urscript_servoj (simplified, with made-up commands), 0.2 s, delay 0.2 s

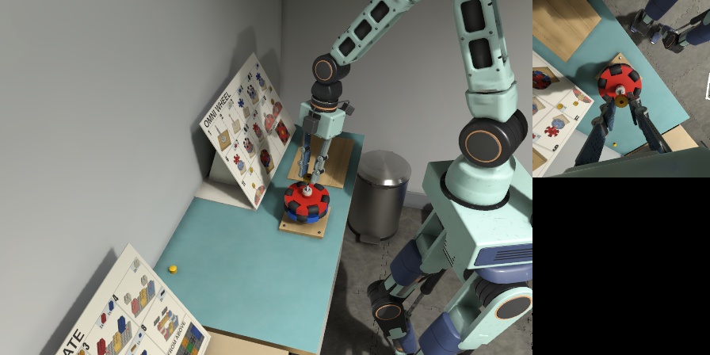R joints 48 19 13 128 12 32 -86, 368 -182 169, 14 12 -98, -64 77 0, 27. Torso joints 410. Base. Camera 603 796 996, -10 -76 -65, -99 12 0
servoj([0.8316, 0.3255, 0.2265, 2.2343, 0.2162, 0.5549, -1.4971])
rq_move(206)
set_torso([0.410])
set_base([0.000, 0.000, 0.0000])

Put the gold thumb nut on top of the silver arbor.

servoj([0.7824, 0.3333, 0.1794, 2.2845, 0.2591, 0.4551, -1.3141])
rq_move(254)
